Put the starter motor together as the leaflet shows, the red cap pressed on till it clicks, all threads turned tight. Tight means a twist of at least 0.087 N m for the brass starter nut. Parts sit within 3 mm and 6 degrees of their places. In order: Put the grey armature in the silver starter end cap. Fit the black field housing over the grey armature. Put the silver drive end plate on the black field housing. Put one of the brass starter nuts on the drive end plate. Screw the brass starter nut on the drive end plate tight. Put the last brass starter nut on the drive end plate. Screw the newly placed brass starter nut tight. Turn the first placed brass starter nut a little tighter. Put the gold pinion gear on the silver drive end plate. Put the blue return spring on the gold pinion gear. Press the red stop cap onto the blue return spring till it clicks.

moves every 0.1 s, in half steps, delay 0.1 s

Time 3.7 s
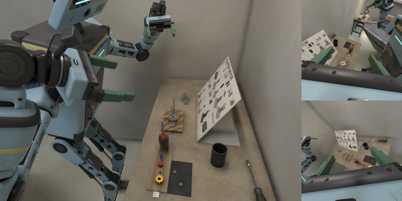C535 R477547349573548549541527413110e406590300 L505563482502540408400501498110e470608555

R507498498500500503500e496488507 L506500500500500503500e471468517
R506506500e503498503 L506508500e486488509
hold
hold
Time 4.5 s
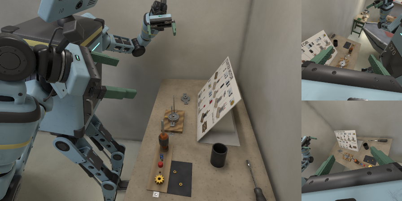C535 R478547349572549549540528413110e405587301 L506563482501540408400500498110e464601559

R507508501500502503500
R511514502502502504500e509506502
R514522502502502507500e517512505
R519528503502504510500e516512504
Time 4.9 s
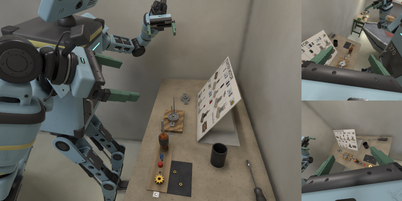C535 R480549349571551548538529412110e406587301 L506563482501540408400500498110e464601559

R520534508502504510500e514512505
R523538510501504511500e516514506
R525542512501504514500e520514508
R526548516501504514500e524516509
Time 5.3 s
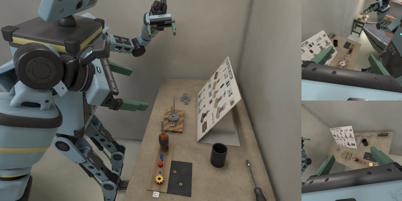C535 R485559351568557546532534412110e411591303 L506563482502540408400500498110e464600559

R529554521499504516500e527518509
R529556524499504516500e530516511
R528556528498506517500e532516513
R527560536496504516500e533516514
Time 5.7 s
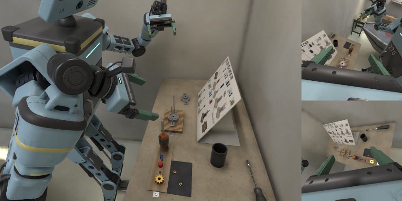C535 R491570356562565544526537411110e415594305 L506563482501540408400500498110e464601559

R524558539495502514500e536516517
R523560540494502516500e540516518
R522558544492502515500e540512518
R518558549491502513500
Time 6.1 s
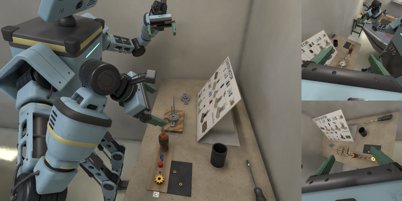C535 R497583364555573540519536409110e423597308 L506563482501540408400500498110e464601559

R516554550489502512500
R514552550488500510500
R509550549488500510500e541504521
R506546549488500508500e538500518
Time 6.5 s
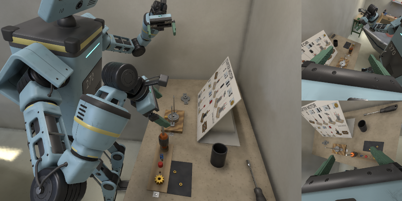C535 R500597377547582532515528405110e435600314 L506563482501540408400500498110e464601559

R504542547487500505500e538500521
R502540545486498503500e538500521
R499536543485498502500e535496521
R499534540486498501500e533494520
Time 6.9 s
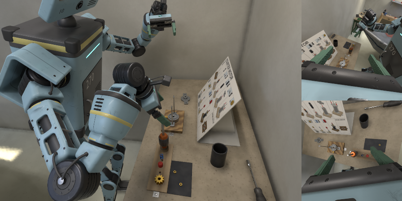C535 R501606387544587523515518403110e443600319 L506563482501540408400500498110e464601559

R497530536486498501500e529494519
R497528530487500499500e528494517
R497520527489500498500e525492514
R495522523490498499500e522496515
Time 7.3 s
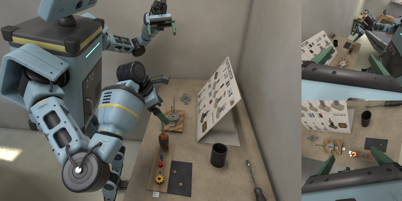C535 R500611393544588515515509402110e448598322 L506563482501540408400500498110e464601559

R497516519490498499500e519494512
R496514516493498499500e515496511
R498510511494498497500e512496508
R498508509496498499500e510496507
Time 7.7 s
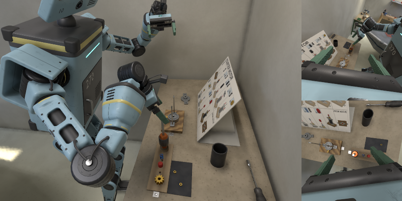C535 R500615397545589510517502401110e452597325 L506563482501540408400500498110e464601559

R497504506497500500500e507496504
R500502503
hold
R500502500
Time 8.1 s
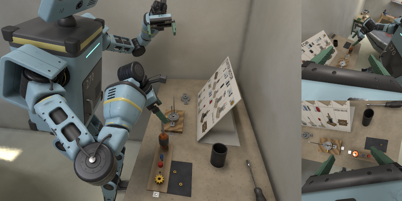C535 R500616398546589508517500401110e454597326 L506563482501540408400500498110e464601559

hold
hold
R501524496500500500460
R504548493500500500460
R503550494500500500460
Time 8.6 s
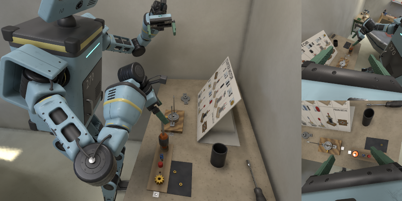C535 R500618398545589508517500401106e453598325 L506563482502540408400500498110e464601559

R500542497501500499460
R500538500501500499460
R500538500500500500472
R500536500
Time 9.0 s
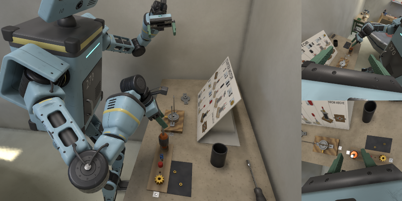C535 R500628397546588509517501401048e448602324 L506563482501540408400500498110e464601559

R500532500
R500524500
R500512500
hold
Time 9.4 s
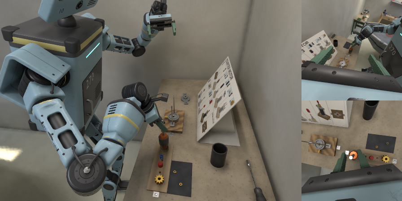C535 R500635397546589508517501401035e446604324 L506563482501540408400500498110e464601559

R500502500
R500500500500500500465
hold
R500500500
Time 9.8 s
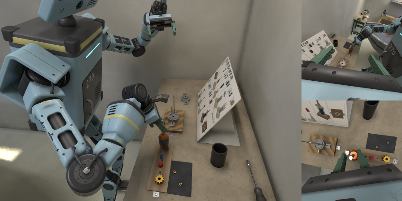C535 R500636397546589508517501401019e445605324 L506563482501540408400500498110e464601559

hold
hold
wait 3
R500472500
R499444504500498500500
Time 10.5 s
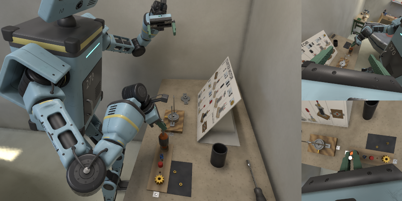C535 R500636397546588508517500401010e446605324 L506563482501540408400500498110e464601559

R498428526501494499500
R497432551500490497500
R496454578500486497500
R494478598501482499500e563500571
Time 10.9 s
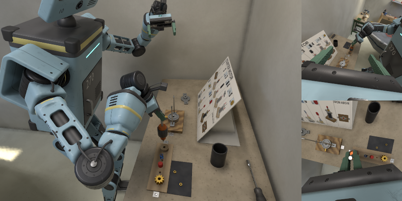C535 R499623402545589510521500402010e453601328 L506563482501540408400500498110e464601559

R492492607501480499500e563484571
R493492605501480499500e558480572
R493492605500480500500e549490580
R496494602500480500500e541498583
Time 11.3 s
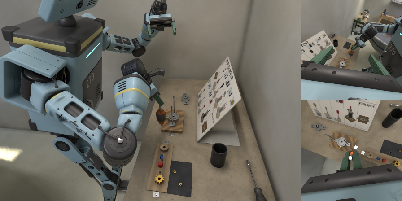C535 R498621425544588517535500406010e467599344 L506563482502540408400500498110e464601559

R510494596501480499500e533494576
R526498578500482500500
R547502543500488500500
R561506510
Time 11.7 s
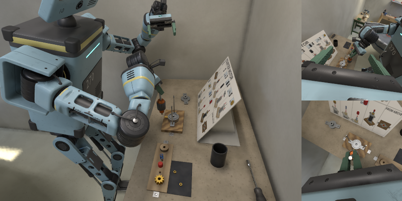C535 R501621446541588522548500412010e474598361 L506563482501540408400500498110e464601559

R563506490
R555502485 L499500499
R532500489
R510498495
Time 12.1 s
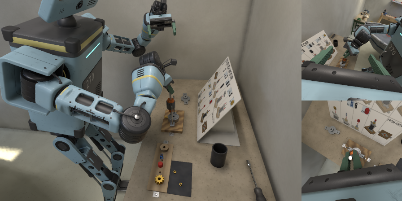C535 R514623446540588524550500413010e475597361 L506563482501540408400500498110e464601559

hold
hold
R499500499500500500500
R500506500499500501500
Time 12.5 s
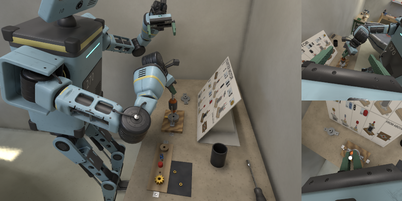C535 R515623446540588524550500413010e475597361 L506563482502540408400500498110e464601559

R500512500
R497514500
R499514499
R499510499
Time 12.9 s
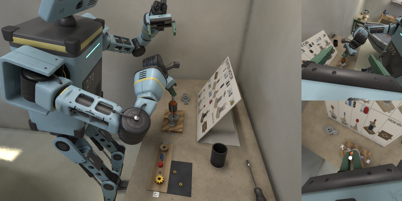C535 R515627446540589523550500413010e475598361 L506563482501540408400500498110e464601559

R499504499
hold
hold
R500502500
R500508500
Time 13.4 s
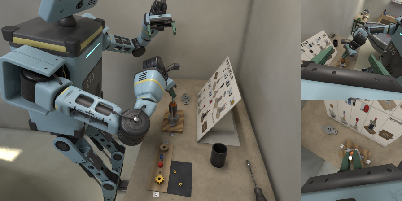C535 R515628446540589523550500413010e474599361 L506563482501540408400500498110e464601559

R499512499
R499510499
hold
hold
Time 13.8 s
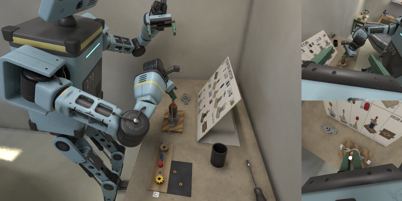C535 R515631446540589523550500413010e473600361 L506563482501540408400500498110e464601559

R500502500500500500522
R500500500
hold
hold
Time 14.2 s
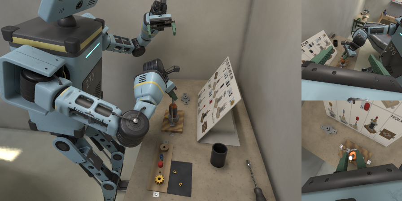C535 R515631446540589523550500413031e473600361 L506563482501540408400500498110e464601559

hold
hold
hold
hold
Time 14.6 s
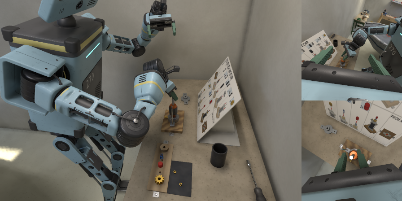C535 R515631446540589523550500413032e473600361 L506563482501540408400500498110e464601559

hold
hold
hold
hold
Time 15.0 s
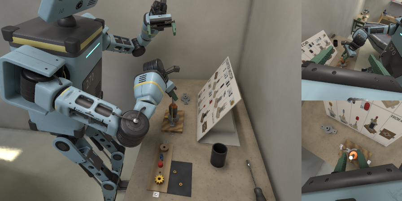C535 R515631446540589523550500413032e473600361 L506563482501540408400500498110e464601559

R488474495
R480448487
R481432477
R489430468500504500540
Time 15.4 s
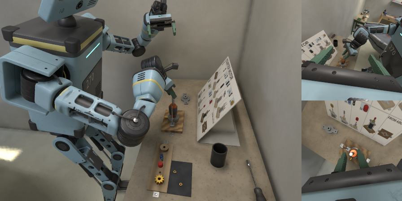C535 R513625444540589523550500413032e474598360 L506563482501540408400500498110e464601559

R515444451501510499540
R539464433501516496540
R552492420501518496540
R551518417500514497526
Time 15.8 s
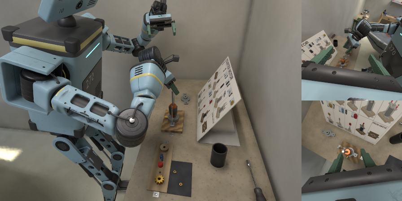C535 R517613431544587520542500409069e473593349 L506563482501540408400500498110e464601559

R550534418501510499500
R552536420500510497500
R552540420500510497500
R549542423501510496500
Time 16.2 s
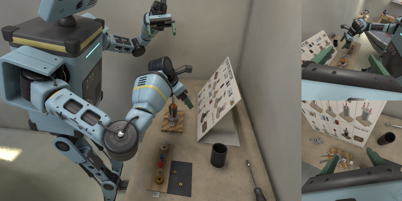C535 R527619415546587517535500406088e468594341 L506563482502540408400500498110e464601559

R550544421501512496500
R550544421500512497500
R549542423500512497500
R549542423501512496500
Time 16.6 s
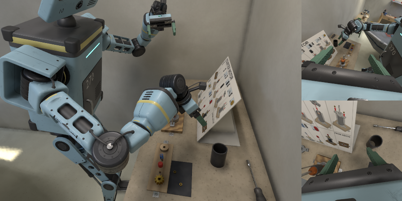C535 R538628398550586513527500404088e461597334 L506563482502540408400500498110e464601559

R548542424503510497500
R546542426501510499500
R538538440500510497500
R525532461500508497500
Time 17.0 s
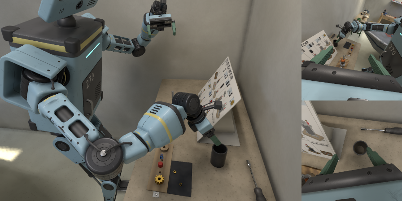C535 R549638381552585510519500402088e458598331 L506563482502540408400500498110e464601559

R512518481500506497500
hold
R500500500
hold
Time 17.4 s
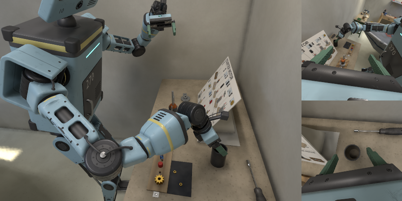C535 R552642376554584508514500401088e457599331 L506563482502540408400500498110e464601559

R500502500
R504516501
R510532504
R512538505501500499500
R511536502
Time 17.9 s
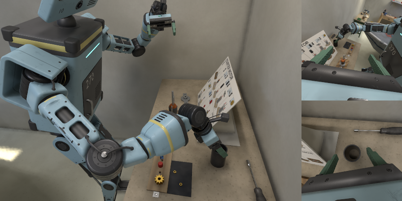C535 R553646376554584508514500401088e458601332 L506563482501540408400500498110e464601559

R510532501
R509528502
R504520501
R501512499
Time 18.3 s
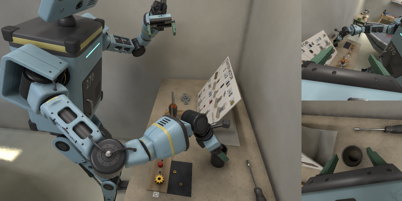C535 R556654377554584508514501401088e458604335 L506563482501540408400500498110e464601559

hold
hold
R500500500500500500460
R500500500500500500460
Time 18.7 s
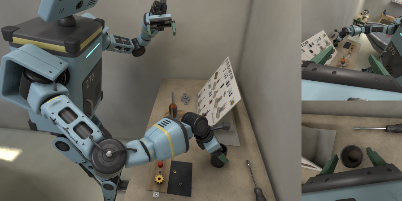C535 R556655376555583508514501401087e458604335 L506563482502540408400500498110e464601559

R500500500500500500460
R500500500500500500460
R500500500500500500460
R500500500500500500490
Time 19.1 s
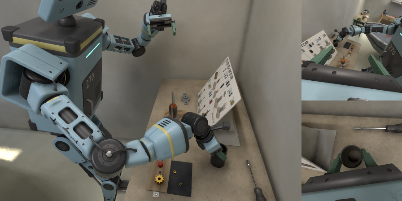C535 R556655376555583508514501401058e458604335 L506563482501540408400500498110e464601559

R500500500500500500490
R500500500500500500490
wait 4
R500470500
R499438501
R496414510501496499500
R481410521500492500500e505462480
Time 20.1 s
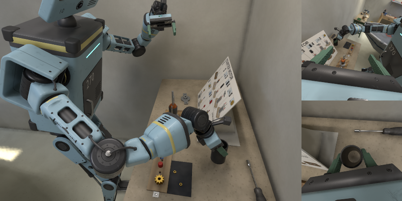C535 R555644377554584509515501401058e459600333 L506563482501540408400500498110e464601559

R465416538500484500500e500466479
R453422554500476500500e498474482
R445430563500472500500e499480486
R445430566500470497500e504480490
